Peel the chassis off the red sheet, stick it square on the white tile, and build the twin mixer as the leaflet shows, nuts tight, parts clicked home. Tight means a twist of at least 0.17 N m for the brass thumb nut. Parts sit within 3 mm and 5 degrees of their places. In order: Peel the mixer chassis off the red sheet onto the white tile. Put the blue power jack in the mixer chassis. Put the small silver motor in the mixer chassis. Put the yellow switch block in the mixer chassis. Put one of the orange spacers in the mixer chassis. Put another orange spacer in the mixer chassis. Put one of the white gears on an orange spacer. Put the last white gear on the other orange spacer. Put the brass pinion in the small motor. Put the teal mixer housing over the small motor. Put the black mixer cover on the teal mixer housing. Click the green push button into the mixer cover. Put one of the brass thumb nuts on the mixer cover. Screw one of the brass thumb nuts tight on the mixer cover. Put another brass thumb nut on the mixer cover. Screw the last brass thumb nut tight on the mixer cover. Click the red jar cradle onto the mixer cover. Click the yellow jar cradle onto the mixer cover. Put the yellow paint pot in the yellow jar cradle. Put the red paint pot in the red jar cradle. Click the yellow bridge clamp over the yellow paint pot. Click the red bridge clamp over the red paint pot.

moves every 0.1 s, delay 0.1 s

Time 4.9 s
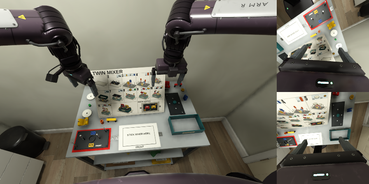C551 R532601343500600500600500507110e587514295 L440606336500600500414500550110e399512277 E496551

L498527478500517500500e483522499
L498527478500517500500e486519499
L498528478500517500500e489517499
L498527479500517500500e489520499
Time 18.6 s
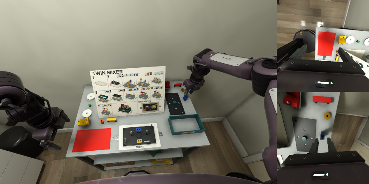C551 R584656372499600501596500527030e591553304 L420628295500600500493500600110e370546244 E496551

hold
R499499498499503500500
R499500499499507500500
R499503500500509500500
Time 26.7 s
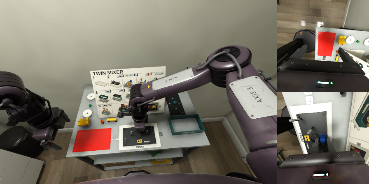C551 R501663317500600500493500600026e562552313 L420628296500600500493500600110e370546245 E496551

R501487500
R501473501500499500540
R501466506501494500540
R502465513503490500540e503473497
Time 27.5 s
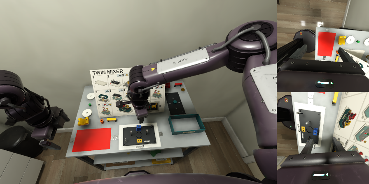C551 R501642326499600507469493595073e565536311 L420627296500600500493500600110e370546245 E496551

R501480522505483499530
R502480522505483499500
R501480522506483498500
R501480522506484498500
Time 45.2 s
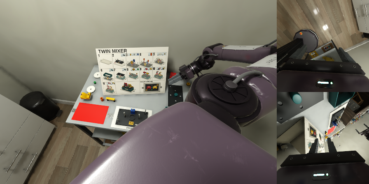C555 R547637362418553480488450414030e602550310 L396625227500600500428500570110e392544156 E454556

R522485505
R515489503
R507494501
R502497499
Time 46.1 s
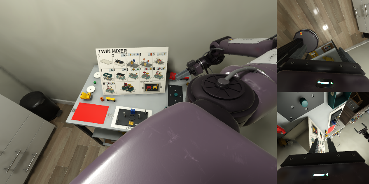C555 R556632366417553481487450415030e601546312 L396625228500600500428500570110e392544156 E454556

R497512522501511500500
R494513521501511500500
R489515517500510500500e500521499
R481516510500506500500
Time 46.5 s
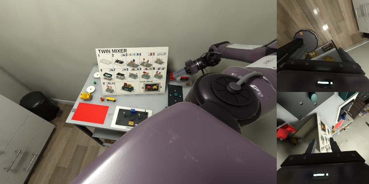C555 R554638375415553495474450417046e601553311 L396625227500600500428500570110e392544156 E454556

R475516503
R475515499
R478513498
R483509498
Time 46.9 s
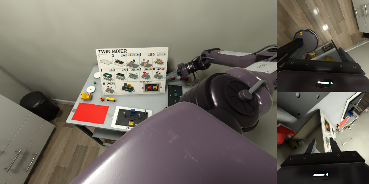C555 R543646378415553499470450419046e599560313 L396626227500600500428500570110e392544156 E454556

R488506498
R494503498
hold
hold
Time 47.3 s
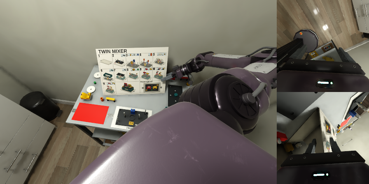C555 R539649378415553499470450419046e599561313 L396626227500600500428500570110e392544156 E454556

R498496495
R496494492
R496493488
R496493483
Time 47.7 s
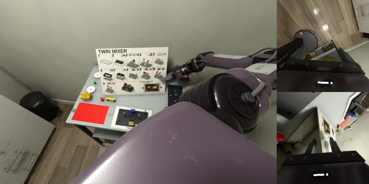C555 R538648377415553499470450419046e600561312 L396626227500600500428500570110e392544156 E454556

R496496480
R496498478e508503484
R496498478500499500500e506503483
R495499477
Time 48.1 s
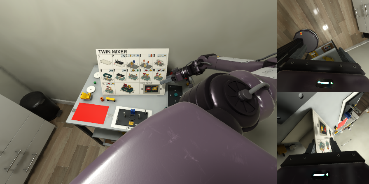C555 R536646369415553499469450419046e603561305 L396626227500600499428500570110e392544156 E454556

R495499477
R495499477500499500500
R495499478
R495499479500499500500
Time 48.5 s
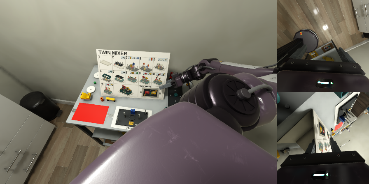C555 R534646359415553498470450418046e606561298 L396626228500600500428500570110e392544156 E454556

R495499480
R495499483500499500500
R496499486
R498499489500499500500
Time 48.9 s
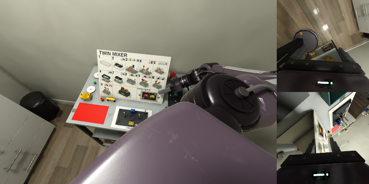C555 R531646351416553497471450418046e607560293 L396626228500600500428500570110e392544156 E454556

hold
R500499498
hold
hold
R498499495
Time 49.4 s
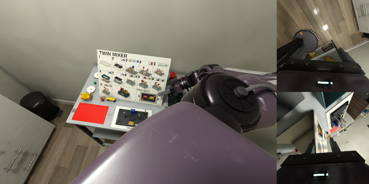C555 R531646349416554496472450418046e608560292 L396626228500600500428500570110e392544156 E454556

R497499490e502503495
R496499487500499501500e501503492
R495499486
R495499487501499500500
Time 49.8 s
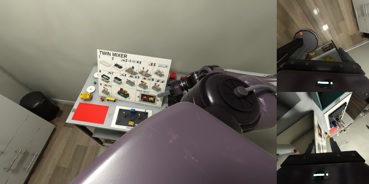C555 R530646346415553496473450418046e608560290 L396626228500600499428500570110e392544156 E454556

R496500489
R497499491
R498499493
R499500496
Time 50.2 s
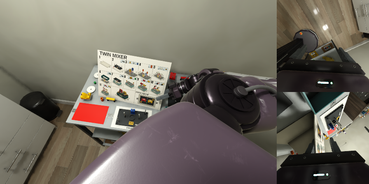C555 R528646341415553495473451417046e609560287 L396626228500600500428500570110e392544157 E454556

hold
hold
R500499499
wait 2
R507495505
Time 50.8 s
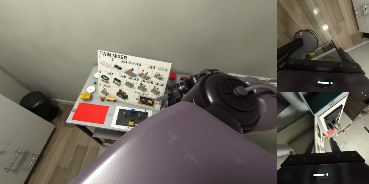C555 R527647341415553495473451417046e609560287 L396626228500600500428500570110e392544157 E454556

R516491510
R524486509
R529482506e503488494
R527483504e503491494
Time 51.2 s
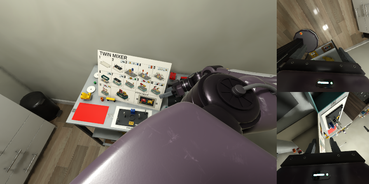C555 R533643344415553495473451417046e609557287 L396626228500600500428500570110e392544156 E454556

R520487502
R510492500
hold
hold
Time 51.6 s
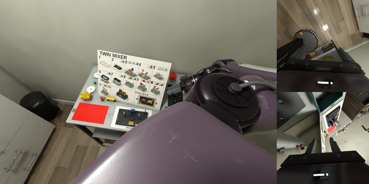C555 R542637345415553495473451417046e610553285 L396626228500600500428500570110e392544157 E454556

hold
hold
hold
R515491504500500500496
R527484508496502500500
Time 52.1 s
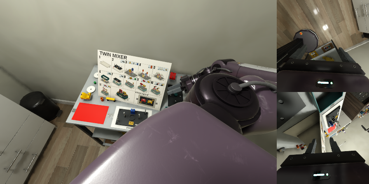C555 R542637345415553495473451417046e610553285 L396626228500600500428500570110e392544157 E454556

R520488505480512499500
R506495501464523498500
R501499500456527497500e499519496
R500499499455528497500
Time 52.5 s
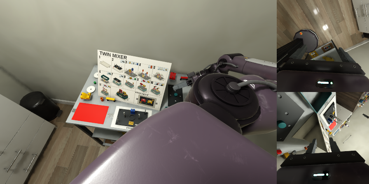C555 R550633348415553495460430441042e610551284 L396626228500600500428500570110e392544156 E454556

R500499499455529497500
R500500499454529496500
R500500498454528497500
R500499499454528497500
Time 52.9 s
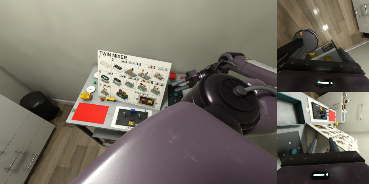C555 R550633348416553495447418520042e609559282 L396626228500600500428500570110e392544157 E454556

R500499499454529497500e499509499
R500499499455529497500e500501499
R500499498455529497500
R500499499454529497500e500501500
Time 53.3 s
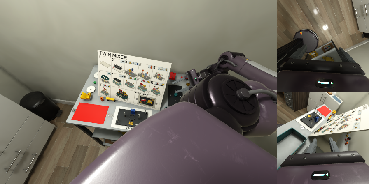C555 R550633348415553495469458586042e609563281 L396626228500600500428500570110e392544156 E454556

R501499499454529497500e502496503
R501500499454528497500e500498502
R500499499454528497500e499500501
R500500500457528496500e500501500
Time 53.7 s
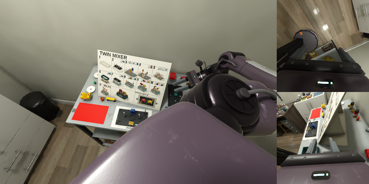C555 R550633348415553495511527596042e609563282 L396626228500600500428500570110e392544157 E454556

R504503508472521493500e500496503
R508506516487512490500
R510508521494509488500
R511509523496510486500
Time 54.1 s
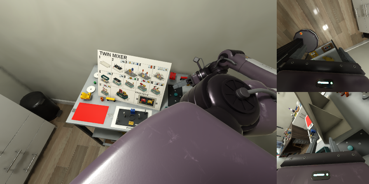C555 R551634352420559497542561567042e609562284 L396626228500600500428500570110e392544157 E454556

R511509523496510486500
R511508523496511487500
R511508523497511487500
R512508523497512487500
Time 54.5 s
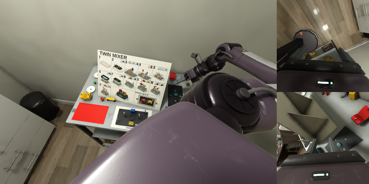C555 R556639362433575504564554554042e608561289 L396626228500600500428500570110e392544156 E454556

R510508524498512487500
R506507524499512487500
R500507525499513488500e494504517
R495506526500514488500
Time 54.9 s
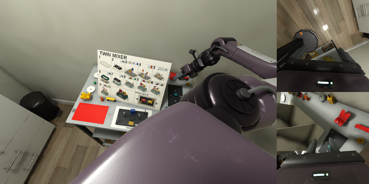C555 R560642373451586511582542539042e607560295 L396626228500600500428500570110e392544156 E454556

R493506527501514488500
R491505527502513489500
R491505527503514489500
R491505526503514489500
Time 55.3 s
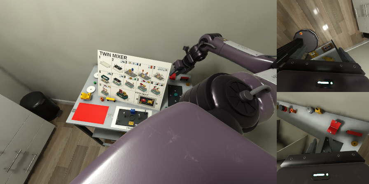C555 R557646386470593520594526520042e603561305 L396626228500600500428500570110e392544156 E454556

R487505527504514490500
R481504528504513491500
R471504526504512492500
R461504522503510493500
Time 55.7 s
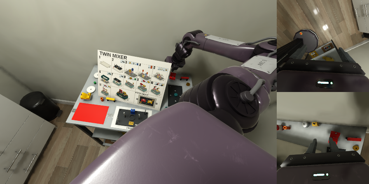C555 R552649399490595529599510500042e595556319 L396626227500600500428500570110e392544156 E454556

R459505518503508495500e457485540
R463506515502506496500e459493532 Le499502501
R472508512502505497500e464499524
R480511509501503498500e470503518 Le498500501
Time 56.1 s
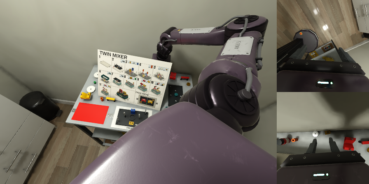C555 R535650408503594533599502488042e579549336 L396625227500600499428500570110e393544156 E454556

R488511507
R494511503500501500500
R497505502
hold
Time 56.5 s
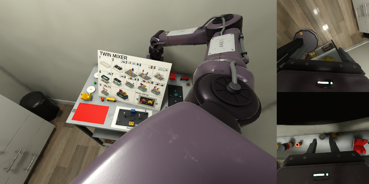C555 R529657412506594534599500484042e569552342 L396626227500600500428500570110e393545156 E454556

hold
hold
hold
R501507501
R502516504
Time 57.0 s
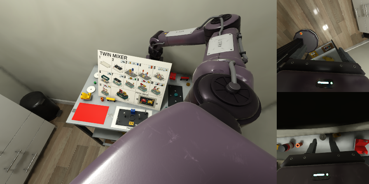C555 R528657412505594534599500484042e568552342 L396626227500600500428500570110e393545156 E454556

R502519503
R500518500
R500514498
R500509498e497508500
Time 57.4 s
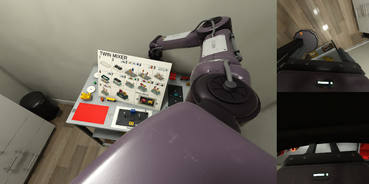C556 R529665413506594533599500484042e564555344 L396626227500600500428500570110e393545156 E454556

R501504499
hold
hold
R499499499501500500460
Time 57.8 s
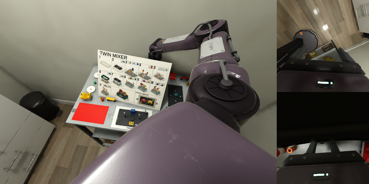C555 R529668413505594534599500484042e564557344 L396626227500600500428500570110e393545156 E454556

R499499499501500500460
R500499498500500500460
hold
R501498499500500500467
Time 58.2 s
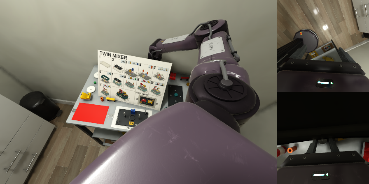C555 R529668413506594534599500484033e564557344 L396626227500600500428500570110e393545156 E454556

hold
hold
hold
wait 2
R500488495
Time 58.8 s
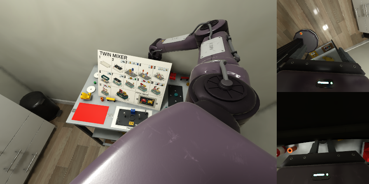C555 R529668413506594534599500484027e564557344 L396626227500600500428500570110e393545156 E454556

R500477491500498500500
R505472487498494500500
R510474484496489500500
R513481482495486500500
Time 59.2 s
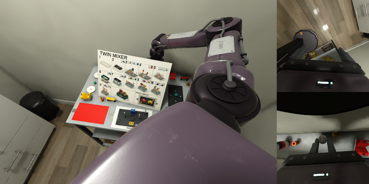C555 R530659409503594533600500491027e570554341 L396626227500600500428500570110e393545155 E454556

R514488480495484499500
R514493480495482499500
R514495479495482500500
R514495479495482501500
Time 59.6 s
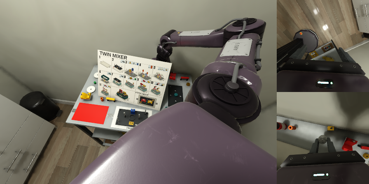C555 R536654401497597525599499517027e581551335 L396626227500600500428500570110e393545156 E454556

R514495479496482501500
R515496478496482501500
R515497478496482502500
R514497479497482502500
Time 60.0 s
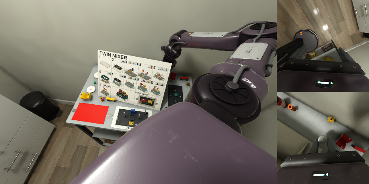C555 R542653392489598517590503543027e589551328 L396626227500600500428500570110e393545156 E454556

R513496478498482502500
R512496477498482502500e513502484
R512496475499482502500
R511496473500482502500
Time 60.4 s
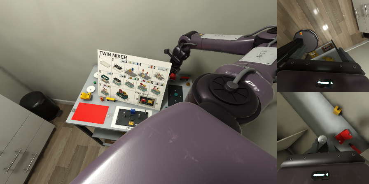C555 R548651383482598509575507566027e595550320 L396625227500600500428500570110e392544156 E454556

R510495472500482501500
R507494471501482501500
R505494470501482501500e511498481
R503494469501481501500e510498481
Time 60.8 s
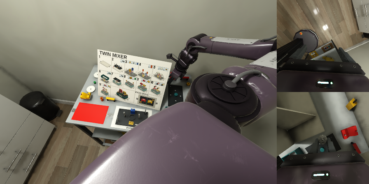C555 R552649370478598505553508584027e601548311 L396625227500600500428500570110e392545156 E454556

R501493468501481501500e508495482
R499492467501482500500e508496482
R497492466501482500500
R494492467501482500500
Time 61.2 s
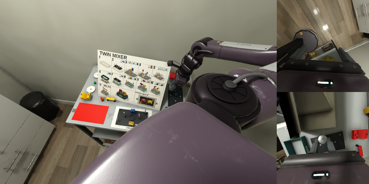C555 R552647357477597500527506596027e605547302 L396626227500600499428500570110e392544156 E454556

R493492467501482500500
R491493468501482500500
R489493471501482500500
R485494474500481500500
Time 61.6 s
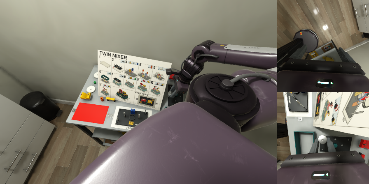C555 R548644343478597496499504600027e607544296 L396626228500600500428500570110e392544156 E454556

R481496478500481500500e497502509
R477498483500482500500
R475499486500482500500
R473500487499482500500
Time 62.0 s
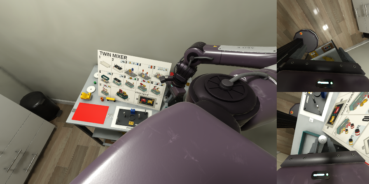C555 R539643334480598490471504596027e606544299 L396626228500600500428500570110e392545157 E454556

R471501488499482501500
R470501489499482501500
R470500489499482501500
R470500490499482502500
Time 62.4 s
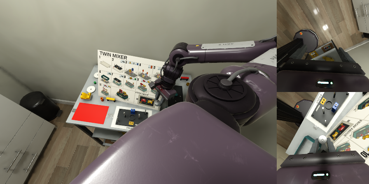C555 R526643329484597483445505584027e601546313 L396626228500600500428500570110e392545156 E454556

R470501490499482502500
R469501489499482502500
R469501489499482503500
R469502489498482503500
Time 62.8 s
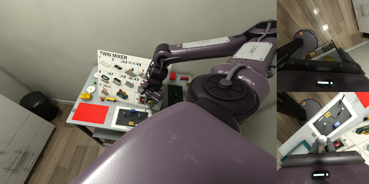C555 R512644325486596477424505565027e590549327 L396626227500600500428500570110e393545156 E454556

R469503489498482503500
R469508489498482504500
R471515490498483504500
R476524492499486503500e463510519
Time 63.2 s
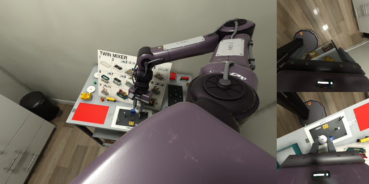C555 R498647321489595470409502541027e576553338 L396626227500600500428500570110e393545156 E454556

R483531494499490503500
R491528497499495502500
R498521498500498501500
R501510500
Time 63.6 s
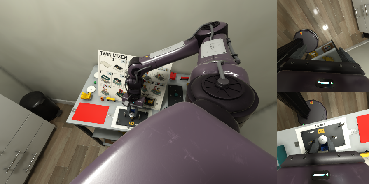C555 R492659319490594467404500529027e564558344 L396626227500600500428500570110e393545156 E454556

hold
hold
R500499499
hold
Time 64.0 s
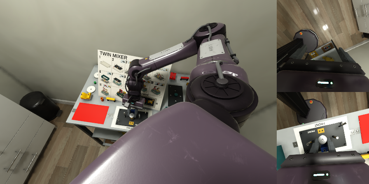C555 R491661319490594468404500529027e563559344 L396626227500600500428500570110e393545156 E454556

hold
R501500500
hold
R501499500
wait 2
